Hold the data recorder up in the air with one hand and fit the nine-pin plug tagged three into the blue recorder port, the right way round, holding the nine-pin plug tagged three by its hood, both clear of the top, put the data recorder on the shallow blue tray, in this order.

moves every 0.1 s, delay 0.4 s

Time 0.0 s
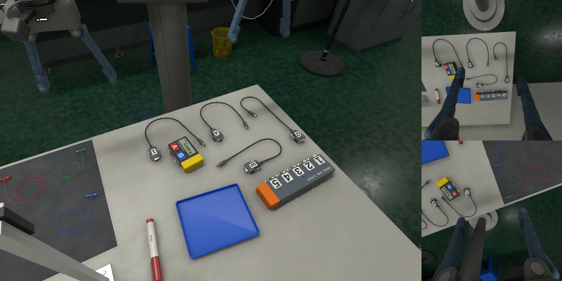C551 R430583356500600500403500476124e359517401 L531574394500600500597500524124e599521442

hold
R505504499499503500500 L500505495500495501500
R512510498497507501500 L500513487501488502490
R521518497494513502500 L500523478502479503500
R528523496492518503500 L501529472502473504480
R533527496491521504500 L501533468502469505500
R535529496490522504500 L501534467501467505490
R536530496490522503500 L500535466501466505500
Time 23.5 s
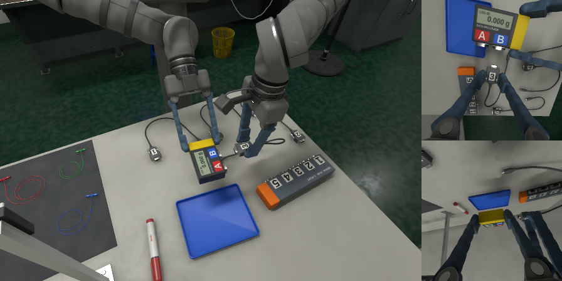C551 R497611336523568430595500531059e405535388 L522611336492600498467499595029e568544410

hold
hold
hold
L498500499501500500500
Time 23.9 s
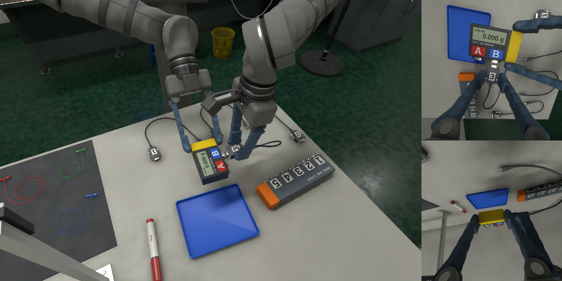C551 R498610335524567430595500532059e405535388 L518611334492600497468500595029e565544408

L496500498501500501500
R501499501 L494500498
R502499501 L493500498
hold
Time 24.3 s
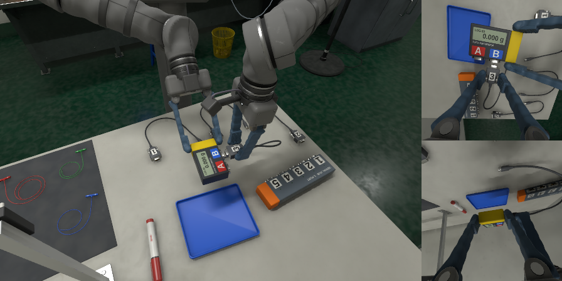C551 R497610335524567430595500532059e405535388 L518611334492600497468500595029e565544408

R502499501500499499500
hold
hold
hold
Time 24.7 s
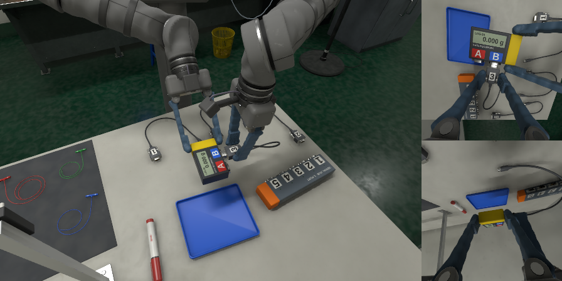C551 R498610335524567430595500532059e405535388 L517611333491600498468499595029e564544407

hold
R504499502 L496500500
R505499504500498499500 L494499499500501501500
R507499505500497499500 L492499499
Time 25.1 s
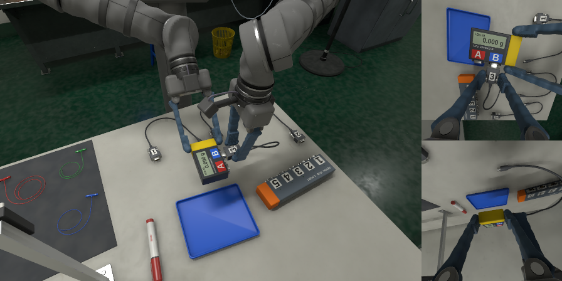C551 R497610335524567430595500532059e405535388 L516611333491600498468499595029e563544407

R509499506500496498500 L490498499500501502500
R511499507 L488498498
R512498508500495498500 L487498498
L487499498
hold
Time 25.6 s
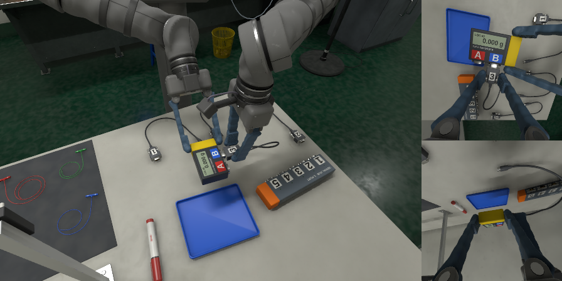C551 R497610335524567430595500532059e405535388 L516611333491600499468499595029e563544407

R509498506500496498500 L491499499
R506499504500497498500 L494500499
R504499502500498499500 L497500500500500501500
R501499500 L499501500500500500500
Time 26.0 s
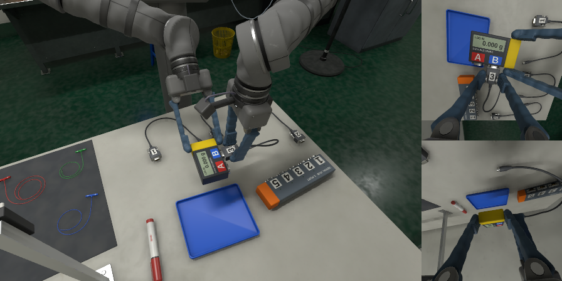C551 R498611335523567430595500532059e405535388 L515611333491600499468498595029e562544406

R499499499499499500500 L501501500
R498499498499500500500 L501501500
L502501500
hold
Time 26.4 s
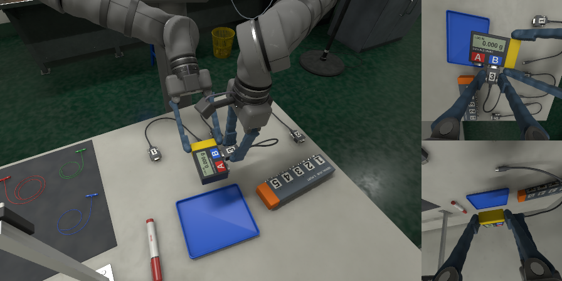C551 R498611335524567430595500532059e405535388 L515611333491600499468498595029e562544406

hold
R501498501500500500500 L499501500499500504500
R504498503500499499500 L496501500497500508500
R507498505500498499500 L494500500497500509500
R508499506500497498500 L492500500498501506500
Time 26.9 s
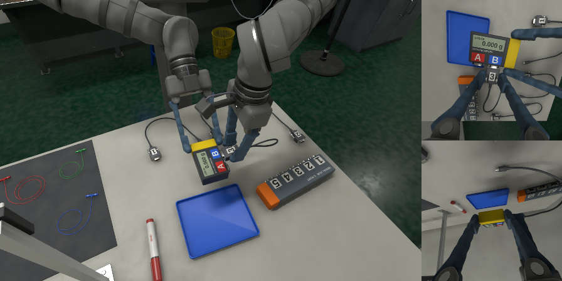C551 R498611335524567430595500532059e405535388 L515611333491600499468498595029e562544406

L492499499
R506499504500497499500 L494499499
R504499502500498499500 L497500500
R501499501500499500500 L499500500500500500500
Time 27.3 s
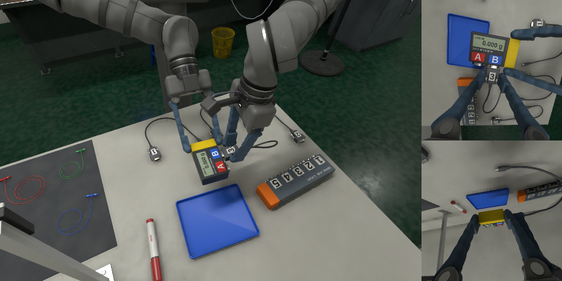C551 R498611335524567430595500532059e405535388 L515612333485599496468499595029e565546408

R499500500500500500500 L500500500
R498500499 L501500500
hold
R498500498499501500500
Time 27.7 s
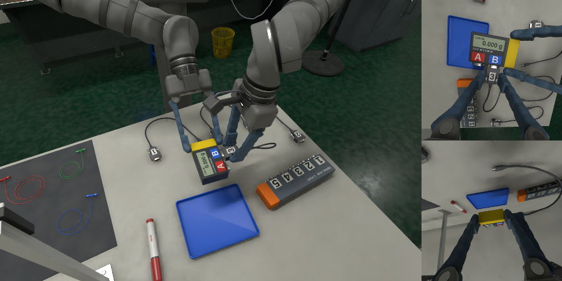C551 R498610335524567430595500532059e405535388 L515612333483598496468498595029e566546408

hold
hold
R498500499
hold
R499500500500500500500 L501500500
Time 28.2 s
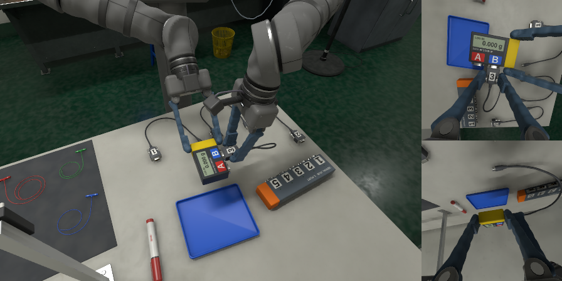C551 R497610335524567430595500532059e405535388 L515612333483598496468498595029e566546408

R500500500 L500500500500500500512
hold
hold
hold
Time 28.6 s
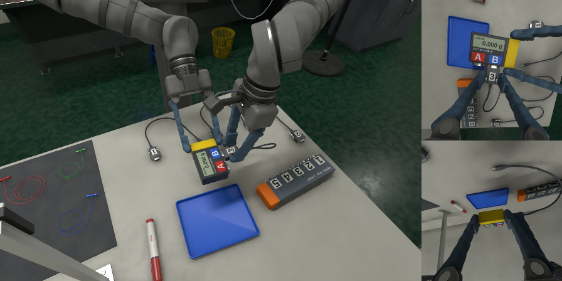C551 R497610335524567430595500532059e405535388 L515612333483598496468498595029e566546408

hold
hold
L501498501
L506488502
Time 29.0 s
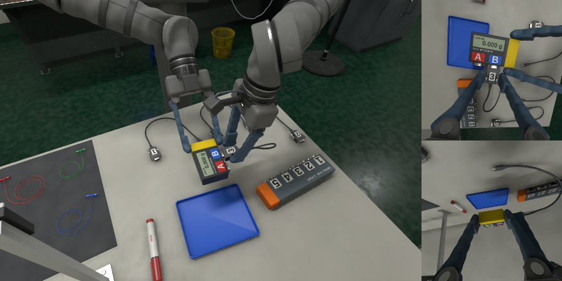C551 R497611335524567430595500532059e405535388 L515612333483598496468498595040e566546408

L513475505
L523465510e520484511
R501500498 L531462517e528483517
R502506485 L539465525
R503513469 L544468530
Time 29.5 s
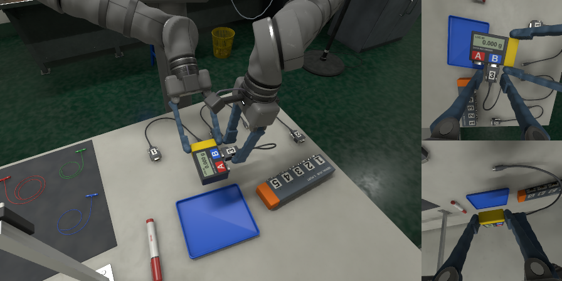C551 R497611335524567430595500532059e405535388 L516610333483598496468498595041e566546409

R504521452 L546472533
R505527445 L546474533
R504534449 L539478529
R503539460 L531483523
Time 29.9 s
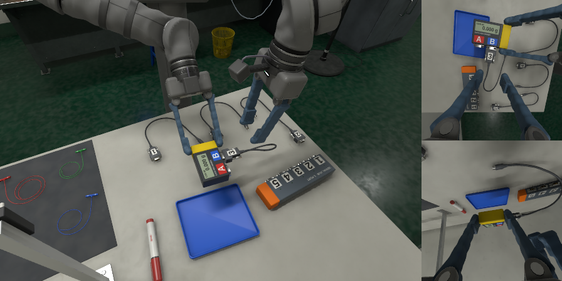C551 R498612333524567430595500532059e405536388 L527597339483598495468499595041e575540414

R501541476498499499500e518530506 L518490513
R500539489
R500532498
R500524500
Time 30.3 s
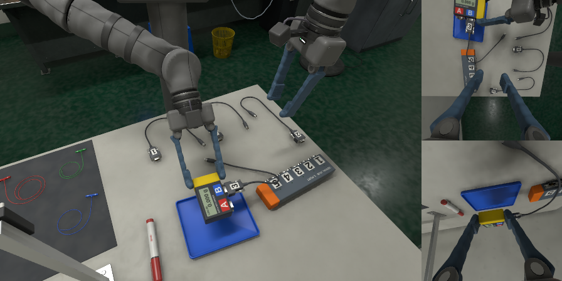C551 R499621316524568430595500532059e411543389 L541589349483598495468499595041e588535425

R500514501
hold
hold
hold
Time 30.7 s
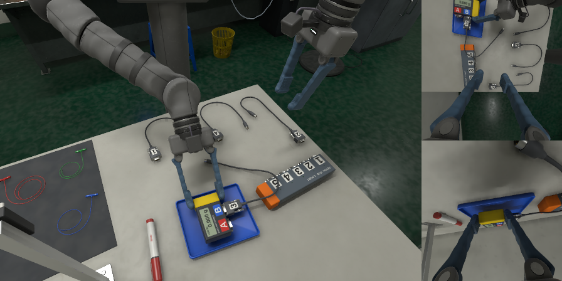C551 R499634311525567430594500533059e416553391 L545587351483598496468499595041e591534429

hold
R500501500500500500510
R500501500500500500508
hold
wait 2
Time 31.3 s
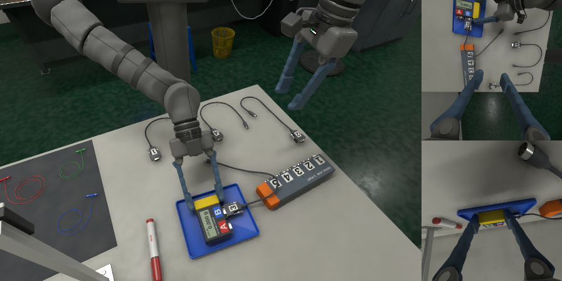C551 R499636311525566430594500533059e417555391 L545587351483598496468498595041e591534429

hold
R500494500
R500483500
R499470503
R497461508
R494456517501500500517
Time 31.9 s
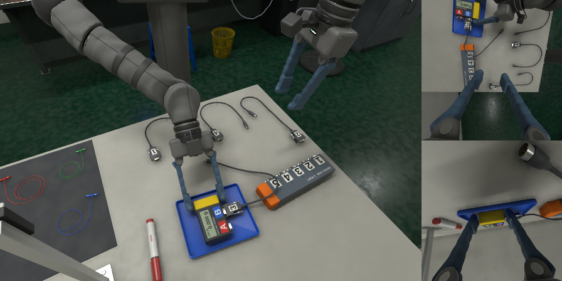C551 R499636311525566430594500533067e417555391 L545587351483598496468498595041e591534429

R490454525
R489458529
R490465527
R493477519
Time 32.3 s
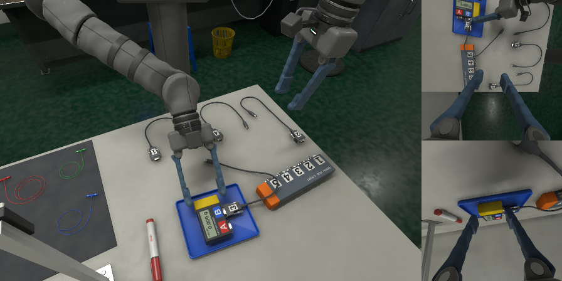C551 R499628312525566429594500533067e414550390 L545587351483598496468498595041e591534429

R497488510
hold
hold
hold
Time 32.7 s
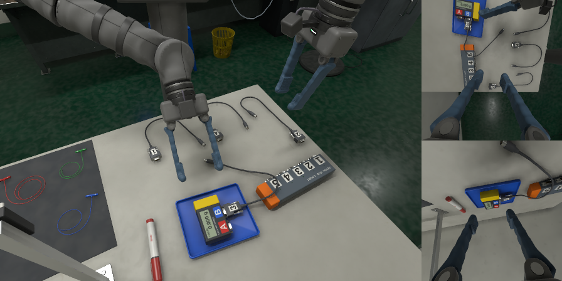C551 R496614321525567430594499533080e405539388 L545587351483598496468498595041e591534429

hold
hold
hold
hold
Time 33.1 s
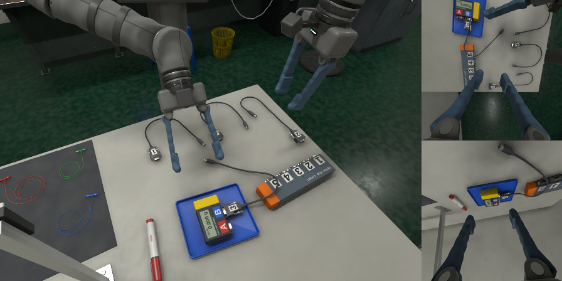C551 R495611324525567430594499533084e404537388 L545587351483598496468498595041e591534429

hold
hold
hold
hold
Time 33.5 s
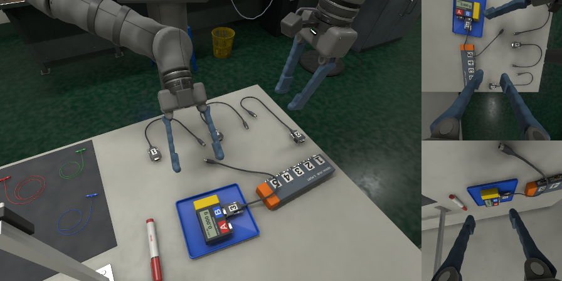C551 R495611324525567430594499533084e404537388 L545587351483598496468498595041e591534429

hold
hold
hold
hold
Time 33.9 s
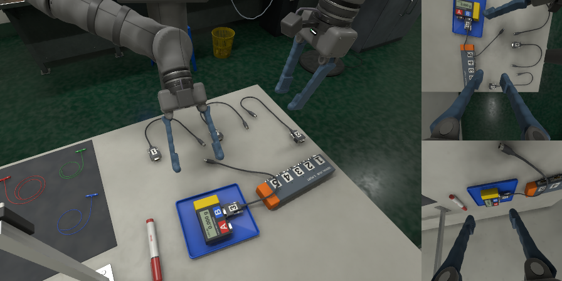C551 R495611324525567430594499533084e404537388 L545587351483598496468498595041e591534429

done
